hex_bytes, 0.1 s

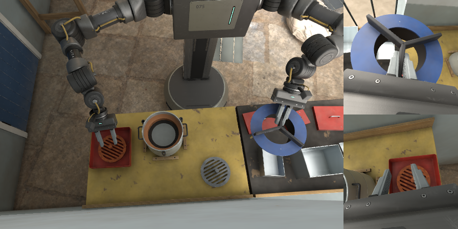R -297 901 215, 11 74 -66, -99 0 -17, 46. L 394 816 272, -20 64 -74, -96 0 26, 10. Base. Camera 1065, -3 94 35, 100 3 0

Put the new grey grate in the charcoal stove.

88A7047F38108027EF943800800800800800800FEE800800800
